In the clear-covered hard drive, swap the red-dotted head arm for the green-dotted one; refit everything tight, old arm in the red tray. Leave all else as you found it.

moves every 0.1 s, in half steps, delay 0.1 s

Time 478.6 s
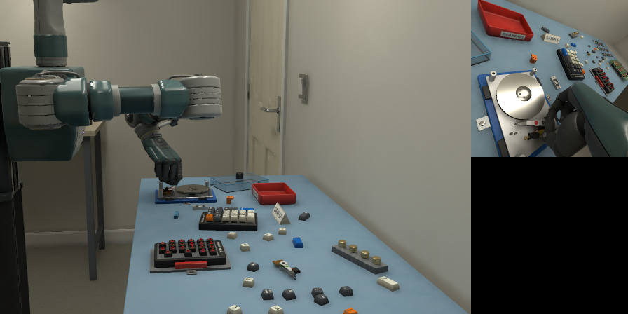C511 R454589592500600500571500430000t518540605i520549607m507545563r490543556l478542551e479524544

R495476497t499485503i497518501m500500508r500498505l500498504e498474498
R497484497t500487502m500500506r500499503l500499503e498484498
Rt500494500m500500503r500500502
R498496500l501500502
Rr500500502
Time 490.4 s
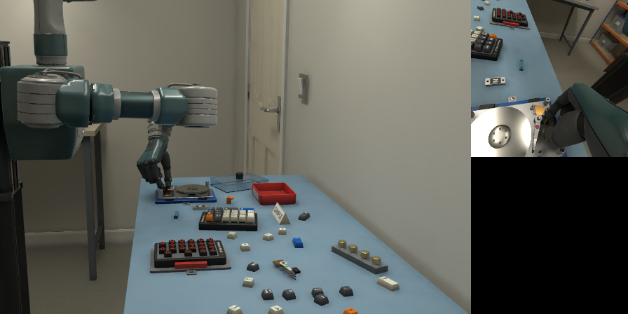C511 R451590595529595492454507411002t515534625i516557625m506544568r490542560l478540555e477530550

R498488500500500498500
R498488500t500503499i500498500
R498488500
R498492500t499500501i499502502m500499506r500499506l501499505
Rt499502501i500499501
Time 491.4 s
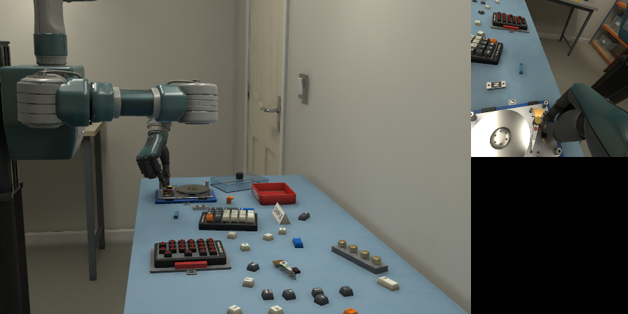C511 R451586595529595492454506411000t515541625i516553626m506543574r490541566l479539560e477528550

R500480502m500500497e496476509
Rm500500497r500500497l501501498
Rm500500497r500501498l500501498
R498500500m500501498r500501498
Rt501503499i501498499
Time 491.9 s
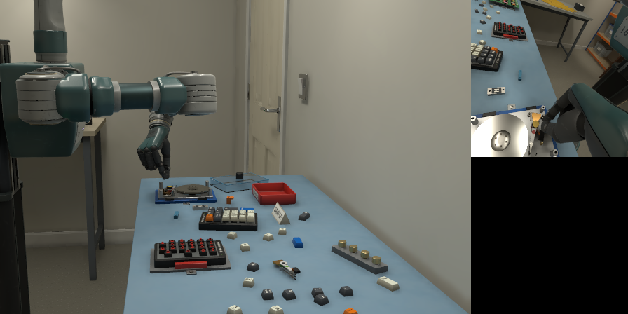C511 R451582595527596487454500411000t515541624i517552626m506543569r490541561l479540556e476523552

Rt500493502i499511503
Rt500476503i498532503m500500502r500500501l500500501
Rt500461502i498545500m500499505r500499503l500500502
Rt501460499i500542496m500500505r500498504l501499503
Rt500467496i500526495m500500502l501499503
Ri500513496m500500502r500500502l500500502
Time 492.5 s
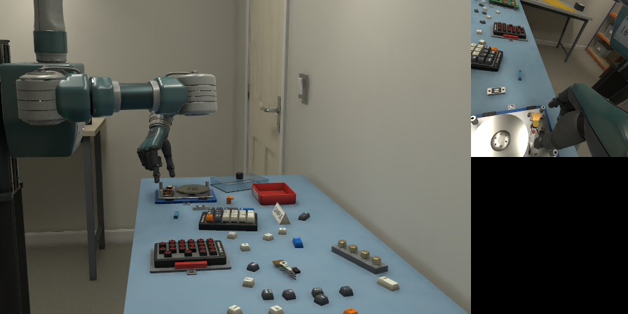C511 R451582595527596487454501411047t515507627i515593627m506543573r490540563l479539557e476523552

Ri500504498m500500501
Rr500501501l500500501
hold
hold
R501500496499482504500t501508501i500497500
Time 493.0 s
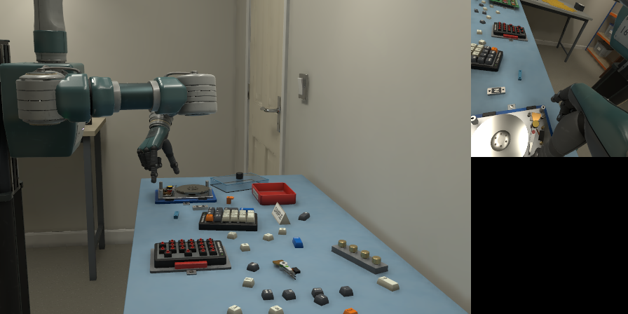C511 R451582595527596487454501411069t515488623i515601625m506544574r490540566l479539559e476523552

R504500493500462508500t501513501i500492500e501484496
R504498491503446513500t500515500i500490500e504474493
R504498489503434517500t500512495e505476487
R506500489500426518500t500511488i500492491e505480485
R506502491498426518500t500512484i500489484
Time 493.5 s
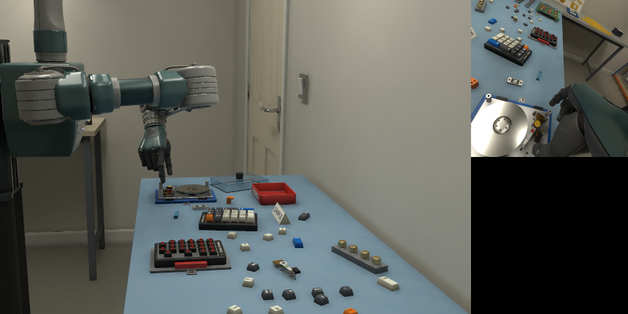C511 R452582594519598499498500400046t515506622i515590626m506544574r490540566l479539560e477519551

R507500495496426518500t501509487i501490483
R505504495492426517500t501511492i501491489
R503504497491432514500t501510497i501490496
R503504497491442512500t500506499i501490499
R503510497494460507500t501506500i501495500
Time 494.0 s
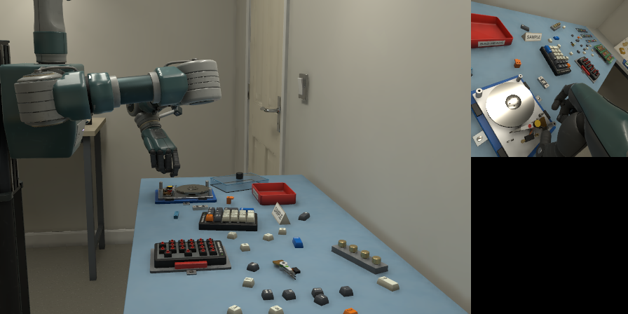C511 R454583592502600501564500423019t517523606i517570608m506544574r490540566l479539560e478515545

R500516498497478503500i500498500e506518491
Rt500498499i500498499m500500499r500500499l500500499e505522495
R498504500t499497500i500498500m500500501r500500501l501500500
R498502500t500501500i500498500m500500501
Rm500500501r500500501l500500501
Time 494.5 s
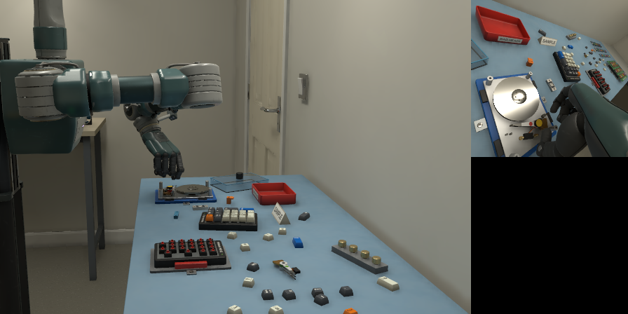C511 R454585592500600500571500430017t517524606i517567607m506543575r490540566l479539559e479518544

Rt501504500
R498502500t500501499i500497499m500500499r500500499l500500499
R502518502i500499500l500500499e503526497
R503534503t500502499i501497499m500500498e501546496
R502534502t500501501i500501501m500500501e500536498
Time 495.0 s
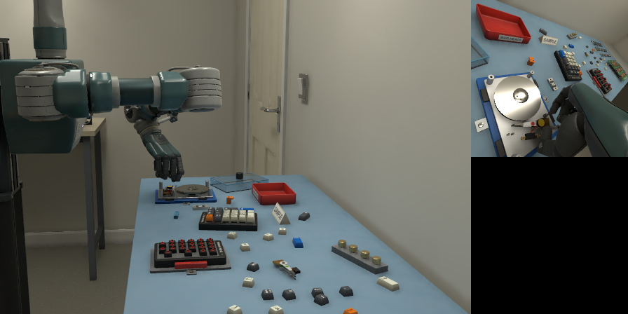C511 R454588592500600500571500430013t517527606i517565607m506543574r490540566l479539559e479520544

R500524500t500501501m500500501l500500501e500518498
R498512500e500508498
hold
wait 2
R500498502t500505500i500495500
R499498504
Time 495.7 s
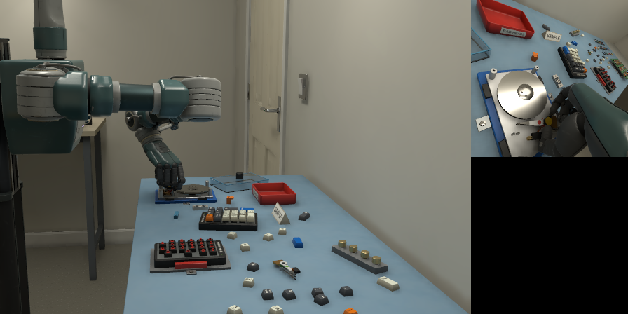C511 R455593592500600500571500429012t517528607i518566608m506543574r490540566l478539560e479525544

Ri500495500
R498500502t500497500i501494500
Ri501494500
Ri501494500
Ri500494500
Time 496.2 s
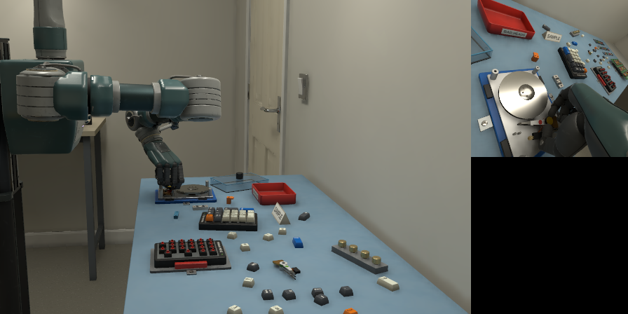C511 R455592593500600500571500429006t517529607i519558608m506543574r490540566l478539560e479525544

Rt500501499i500499499
Rt501504498i501497497m500500498r500500499l501500499
Rt501506498i501495496m500500497r500500497l501500497
hold
Rm500500497r500500497
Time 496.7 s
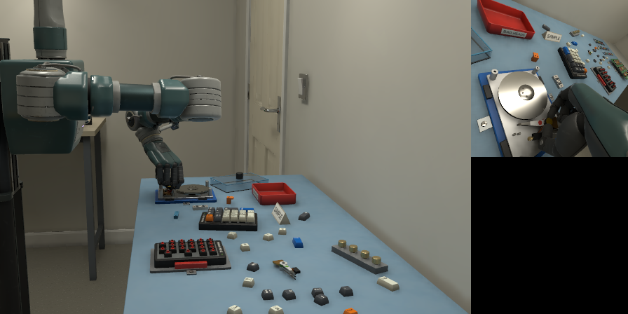C511 R455592593500600500571500429003t518531606i519556608m506543573r490540565l479539559e479525544

Rm500500497r500500497l501501497
Rt500503498i502493496m500500497
Rm500500497r500500497
Ri501494496m500500497r500500497l500500498
Rm500500497l500500498
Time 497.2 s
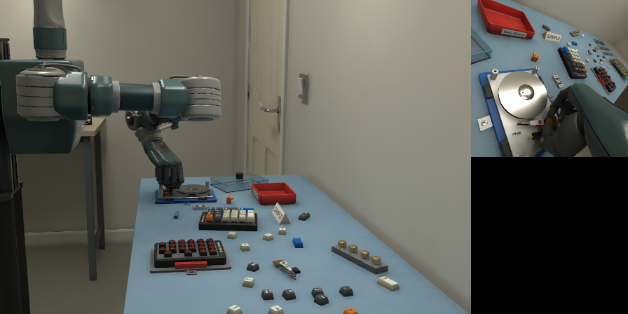C511 R455592593500600500571500429002t518533606i520557608m506544568r490540560l479540555e479525544

hold
R498498500t499502498i501493496m500500497r500501498l500501498
R498496500
R498494500
R498492500m500501499r499501499l500501499
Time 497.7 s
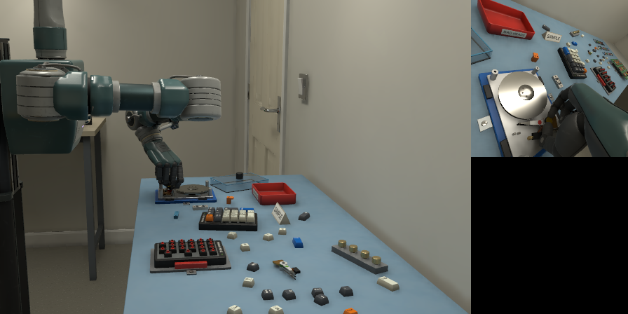C511 R455592593500600500571500429002t518533606i518557608m506544564r491541557l479541552e479525544

R498492500
hold
Rr500502499
hold
hold
R498496502
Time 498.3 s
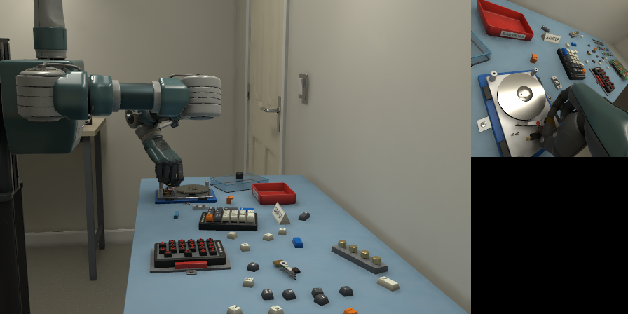C511 R455591593500600500571500429003t518533606i518557608m506544563r490543556l478542551e479524544

R498488502
R499476506500496500500
R498468512500490500500
R498474530500470500500e495466513
R497484553500448500500e492482521
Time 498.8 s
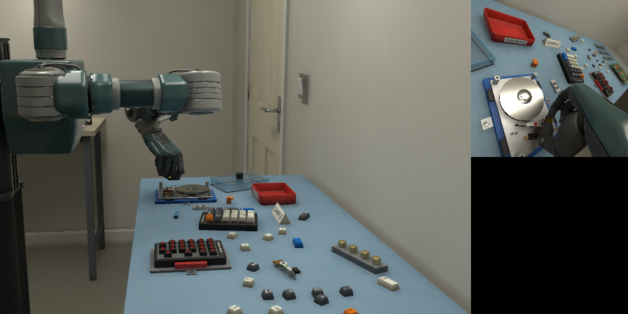C511 R455585595500600500575500434003t518533606i518557608m506544563r490543555l478542551e479521545

R496492577500432500500e491510525
R497498591500424500500e493524523
R496500595500420500500
R494504595500418500500
R495508583502422498500
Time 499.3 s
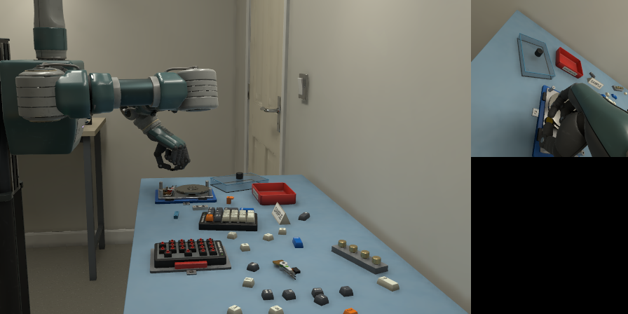C511 R454584617500600499600500494003t518533606i518557608m506544563r490543555l478542551e477520551

R498518567502432500500
R498536538502450500500
R499554514502470500500
R498560502e505646466
R498552500e483738447
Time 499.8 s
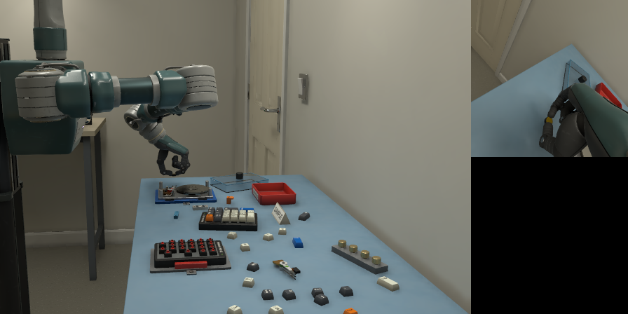C511 R454594629500600500591500541003t518533606i518557608m506544563r490543555l478542551e477530550

R501538494500502500500e473668462
R499522496e481562484
R496514499e493520494
hold
hold
